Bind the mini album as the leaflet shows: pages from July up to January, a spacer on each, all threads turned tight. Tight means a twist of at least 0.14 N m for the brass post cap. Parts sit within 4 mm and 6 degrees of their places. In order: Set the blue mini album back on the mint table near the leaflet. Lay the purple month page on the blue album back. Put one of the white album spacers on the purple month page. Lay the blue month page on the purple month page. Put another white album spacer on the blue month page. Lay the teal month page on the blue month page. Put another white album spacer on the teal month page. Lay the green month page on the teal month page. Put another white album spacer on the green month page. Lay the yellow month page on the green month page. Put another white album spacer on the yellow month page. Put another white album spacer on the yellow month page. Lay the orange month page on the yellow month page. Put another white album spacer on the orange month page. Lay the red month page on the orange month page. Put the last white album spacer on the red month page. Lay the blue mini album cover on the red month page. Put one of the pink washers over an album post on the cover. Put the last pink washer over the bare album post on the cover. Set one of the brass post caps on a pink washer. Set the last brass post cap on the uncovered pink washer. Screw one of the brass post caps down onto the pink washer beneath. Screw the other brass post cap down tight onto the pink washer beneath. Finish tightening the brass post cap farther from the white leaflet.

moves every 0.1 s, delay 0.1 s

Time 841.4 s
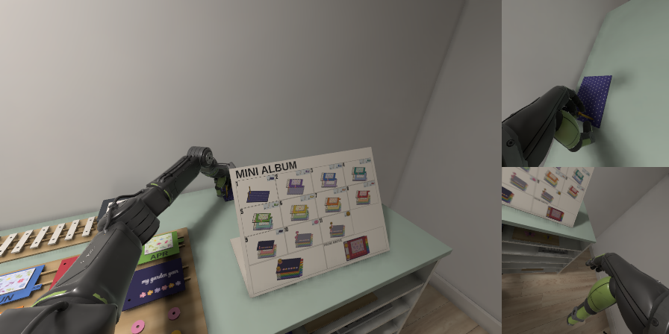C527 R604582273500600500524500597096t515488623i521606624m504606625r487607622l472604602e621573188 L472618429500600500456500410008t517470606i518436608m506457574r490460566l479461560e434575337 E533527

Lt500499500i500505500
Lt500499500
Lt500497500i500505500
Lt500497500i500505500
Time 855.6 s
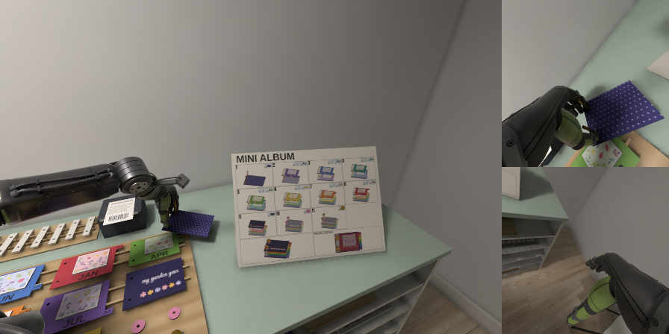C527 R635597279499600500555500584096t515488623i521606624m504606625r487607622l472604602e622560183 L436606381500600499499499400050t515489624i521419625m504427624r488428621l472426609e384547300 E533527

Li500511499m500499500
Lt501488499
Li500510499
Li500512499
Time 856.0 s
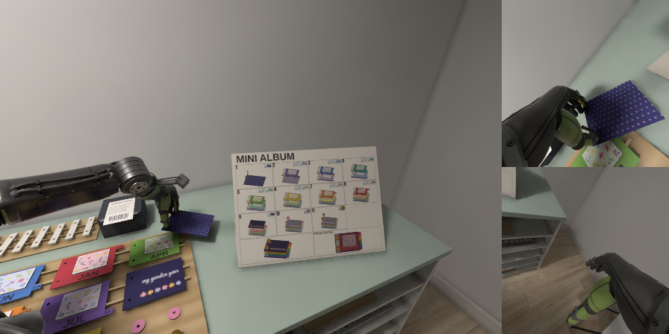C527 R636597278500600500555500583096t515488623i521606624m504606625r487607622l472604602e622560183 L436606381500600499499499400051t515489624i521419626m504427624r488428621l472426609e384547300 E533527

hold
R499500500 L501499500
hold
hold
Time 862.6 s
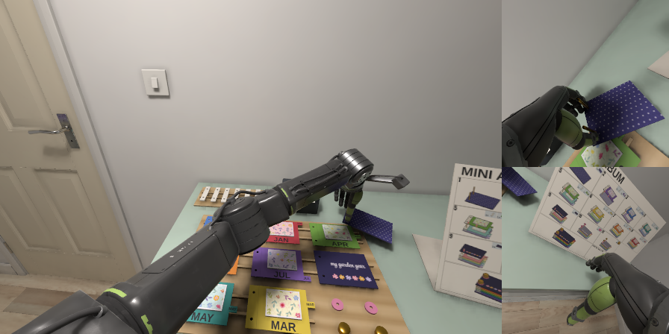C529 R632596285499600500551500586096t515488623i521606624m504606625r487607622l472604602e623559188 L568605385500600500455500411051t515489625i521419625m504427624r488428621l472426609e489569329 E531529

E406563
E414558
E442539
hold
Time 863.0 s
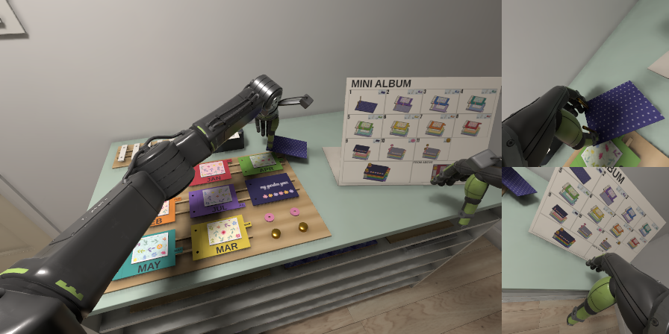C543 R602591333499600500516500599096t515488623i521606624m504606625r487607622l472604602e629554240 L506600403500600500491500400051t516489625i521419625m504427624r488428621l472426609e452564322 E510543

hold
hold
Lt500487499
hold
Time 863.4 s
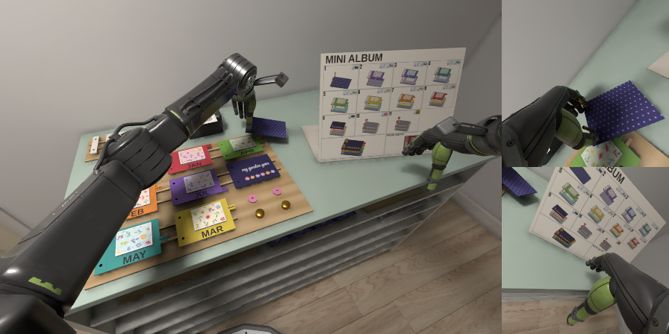C545 R595590341499600500510500600096t515488623i521606624m504606625r487607622l472604602e628553249 L494599404500600500497500400051t515489625i521419625m504427624r488428621l472426609e446563319 E506546

hold
R505498504 L500498495
R512498509500499500500 L502498490
R514499510500498499500 L504499486500500499500
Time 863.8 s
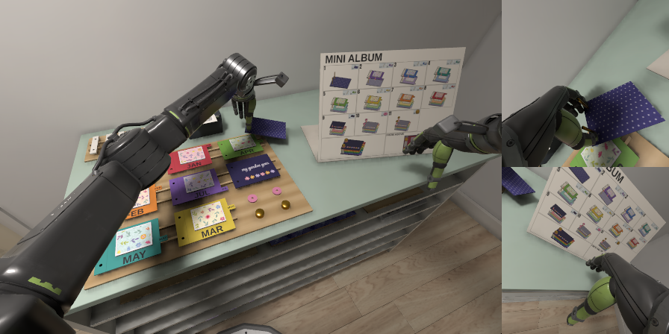C545 R597590342500600500510500600096t515488623i521606624m504606625r487607622l472604602e628553250 L495599403500600500497500400051t514489624i521420625m504426624r488428621l472426609e446564319 E506546

R512499509 L505499482500499498500
R507498505 L505499478501499498500t503487499
L507498474501499498500
L509499470500499498500
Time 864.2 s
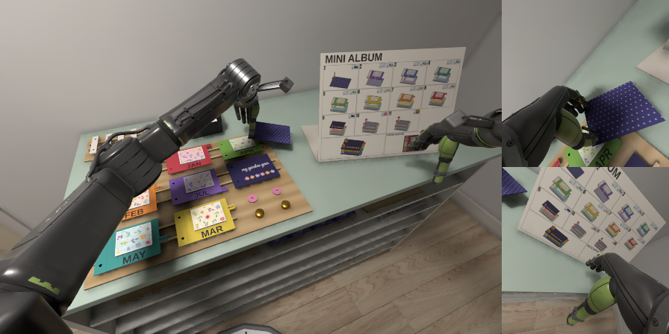C545 R602590345500600500508500600096t515488623i521606624m504606625r487607622l472604602e627554251 L498599395502600501498501400051t515489625i521420625m504426624r488428621l472426609e441568319 E506546

L511499467500499498500
L512499464500499497500
L512499462500499497500
L512499462501499497500e495509497
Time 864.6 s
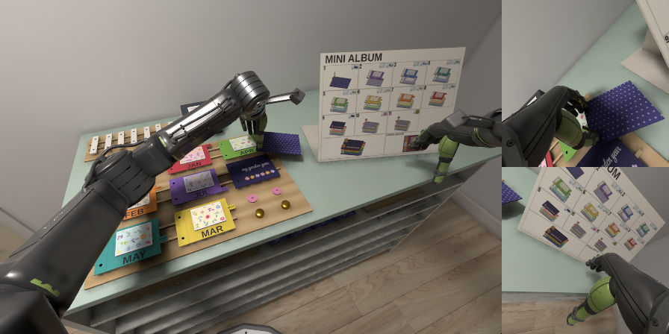C545 R602590346500600500508500600096t515488623i521606624m504606625r487607622l472604602e627554251 L503599380506600502500502400051t515489625i521420625m504427624r488428621l472426609e436574317 E506546

L513499462
L513499462500499498500
L515500462500499497500
L518500465e509504499
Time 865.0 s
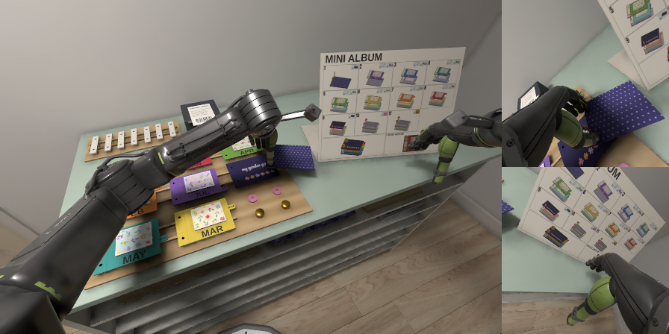C545 R602590346500600500508500600096t515488623i521606624m504606625r487607622l472604602e627554251 L510599364510599504502504400051t515489625i521420625m504427624r488428621l472426609e435578315 E506546

L523500467500500498500e513494503
L528499475e521491504
L533500482
L535500491499500500500
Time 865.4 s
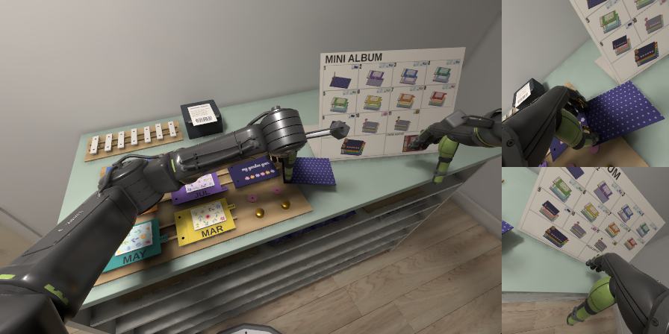C545 R602590346500600500508500600096t515488623i521606624m504606625r487607622l472604602e627554252 L521600351512599504502504400051t515489625i521420625m504427624r488428621l472426609e441578316 E506546

L534501498
L530503500t501486499
L524507500e522492499
L515512500e510490501
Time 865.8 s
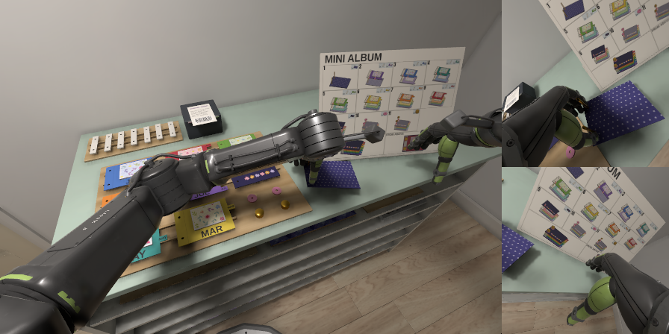C545 R602590346500600500508500600096t515488623i521606624m504606625r487607622l472604602e627554252 L535601350512599503502503400051t515489625i521420625m504427624r488428621l472426609e454577315 E506546

L506514500e502493502
L500513500e499496502
L498509499e498498501
L499504499e500499500
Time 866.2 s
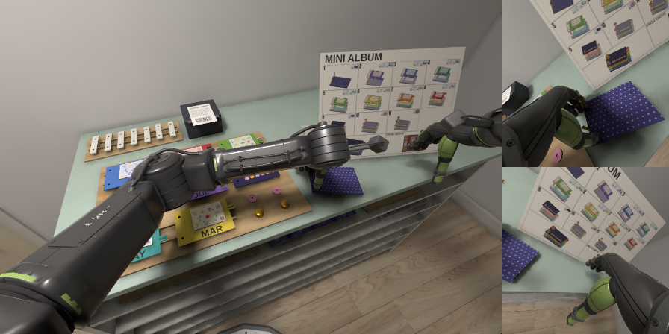C545 R602590346500600500508500600096t515488623i521606624m504606625r487607622l472604602e627554252 L538607351512599504502504400051t515489625i521420625m504426624r488428621l472426609e456574316 E506546

Le501500500
hold
hold
hold
hold
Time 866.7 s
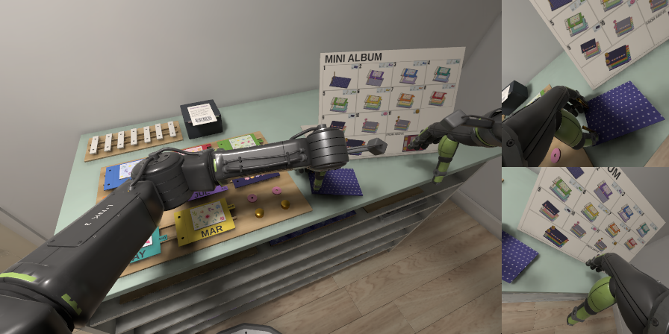C545 R602590346500600500508500600096t515488623i521606624m504606625r487607622l472604602e627554252 L538608351512599504502504400051t515489625i521420625m504426624r488428621l472426609e456573316 E506546

R498498499 L498499499
L497499499
R498498499
hold
L499498499
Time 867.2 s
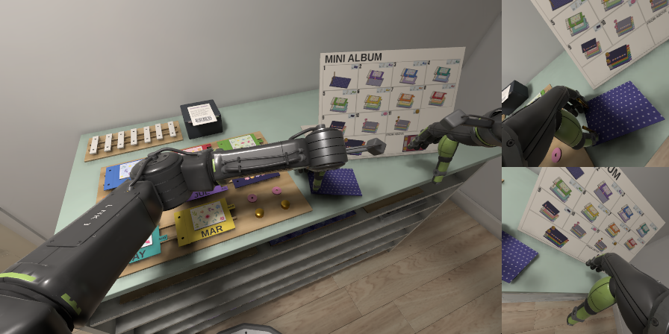C545 R601590346500600500508500600096t515488623i521606624m504606625r487607622l472604602e627554252 L538608350512599504502504400051t515489625i521420625m504426624r488428621l472426609e456574316 E506546

hold
L499500499
L499502499
L499503499
L499503499
L499503499
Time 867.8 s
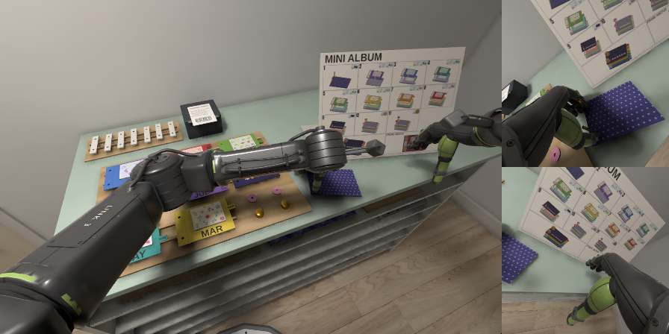C545 R601590346500600500508500600096t515488623i521606624m504606625r487607622l472604602e627554252 L538609350512599504502504400051t515489625i521420625m504426624r488428621l472426609e456574316 E506546

L499503499
L499502499
L499501499
L499501500
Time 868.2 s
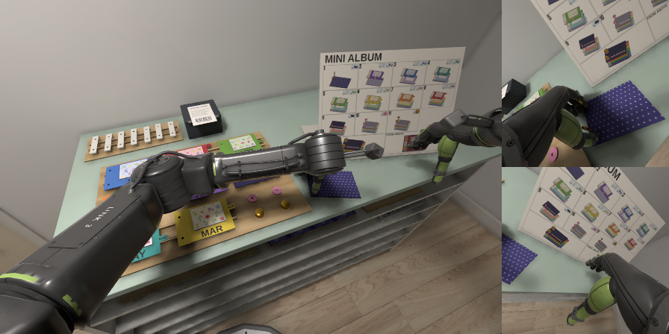C545 R601590346500600500508500600096t515488623i521606624m504606625r487607622l472604602e627554252 L538611350512599504502503400051t515489625i521419625m504426624r488428621l472426609e455575316 E506546

L499499499
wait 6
Ri501500500
Rm501500500r500484501l500495502
Ri502500500r500456492l502471507
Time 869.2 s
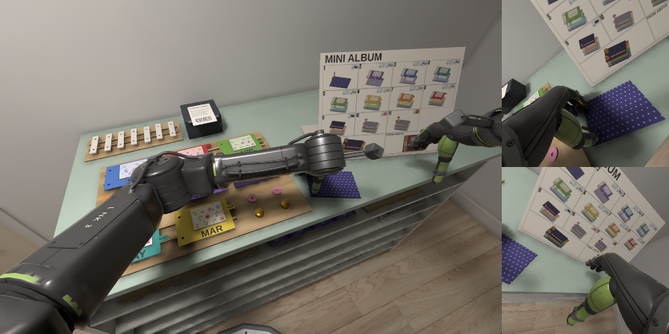C545 R601590346500600500508500600096t515488623i521606624m504606625r487607622l472604602e627554252 L538611350512599504502503400051t515489625i521419625m504426624r488428621l472426609e455575316 E506546

Ri502500500m502500500r502437465l506442492
Ri502500500r503451448l507441464
Rr503477456l505465455
Rl501492466
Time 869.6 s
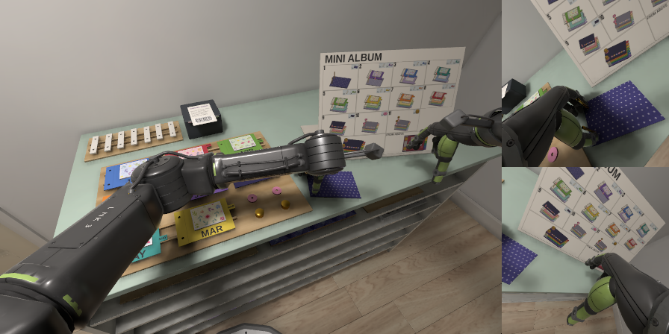C545 R601590346500600500508500600096t515488623i523606624m506606625r489544591l477548596e627554252 L538611350512599504502503400051t515489625i521419625m504426624r488428621l472426609e455575316 E506546

Rr500500495l500500486
Rt500502501i500498501m500497500r500500496l501500494 L499499500t501489499i500510499
Rt500504501i500496501m500498500 Lt501495500i500504500
R499498499t500502501i500498501m500498500 L499498500t500501500i500499500m500499500r500499500l500499500
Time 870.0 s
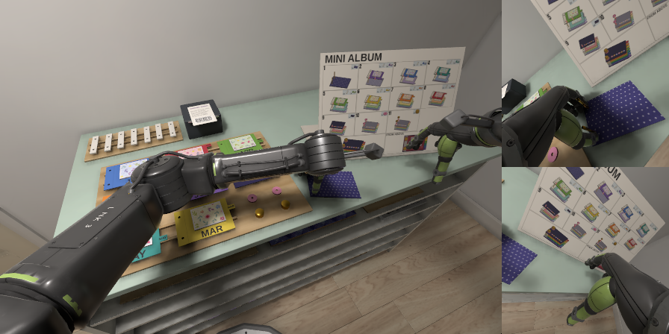C545 R601590346500600500508500600096t515488623i524606624m506606625r490540569l479539561e627554252 L538611350512599504502503400051t515489625i521419625m504426624r488428621l472426609e455575316 E506546

Lt500503500i500497500m500497500r500497500l500497500
L499498499t500505500i500496500m500495500r500495500l500495500
L499492499t500513500i500486500m500482501r500480500l500480498
L499484499t500520498i500478498m500475501r500476501l499474494e502486504
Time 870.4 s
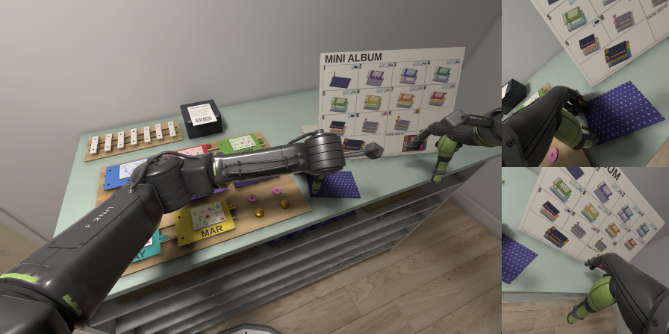C545 R601590346500600500508500600096t515490624i524604625m506604625r490540567l479539560e627554252 L538611350512599504502503400057t515492625i521416626m504424625r488426622l472423610e455575316 E506546

L497474499500499500500t500516499i500483499m500477500r500480500l500479493e501475507
L494467500500499501500t500508499i500492499r500487499e499475506
L481468503500498501500r500492499e490483505
L465473507500497502500e476486506
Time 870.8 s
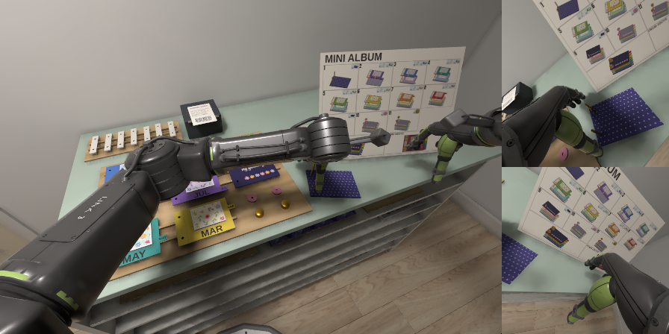C545 R601590346500600500508500600096t515490624i524604625m506604625r490540567l479539560e627554252 L537601351512599504503504400096t515511623i521396625m504398625r488401622l472400605e455567318 E506546

L453484510499497502500
L449493511499497502500
R492498500 L447498511499496502500
R484499499500499500500 L447499511499497502500
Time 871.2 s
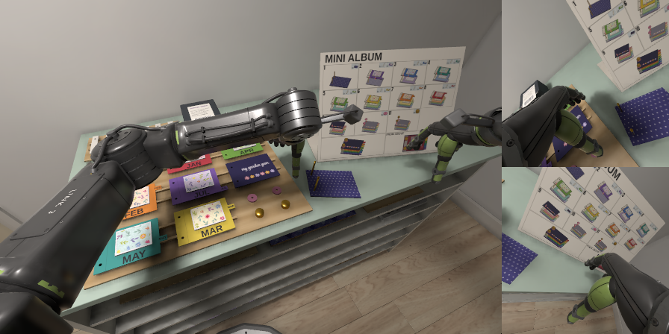C545 R601590346500600500508500600096t515490624i524604625m506604625r490540567l479539560e627554252 L519594355509600504508503400096t515510624i521396625m504397625r488396622l473401605e441564320 E506546

R473499499500497500500 L447499511499497502500e457500494
R464499499500497500500 L448499511500496502500e458497492
R456499499500497500500 L448499511500496502500e460497490
R449499499500496500500 L447499511499497502500
